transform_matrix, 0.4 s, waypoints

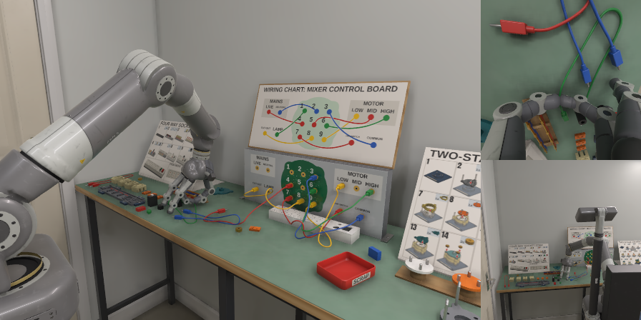R 634 275 16, -11 17 -98, -98 13 14, 0, tips 0 -13 158, 30 97 175, 0 6 161, -30 96 176. Base. Camera 47 -651 416, 65 73 -22, 75 -66 -1
matrix: -0.147 -0.983 -0.112 0.634 -0.977 0.127 0.174 0.275 -0.157 0.135 -0.978 0.016; gripper: 0.000; thumb: 0.000 -0.013 0.158; index: 0.030 0.097 0.175; middle: 0.000 0.006 0.161; ring: -0.030 0.096 0.176
base: 0.000 0.000 0.000

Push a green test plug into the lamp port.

matrix: -0.175 -0.977 -0.120 0.637 -0.971 0.151 0.188 0.264 -0.166 0.150 -0.975 0.022; thumb: 0.000 -0.009 0.157; middle: 0.000 0.000 0.157; ring: -0.030 0.097 0.175
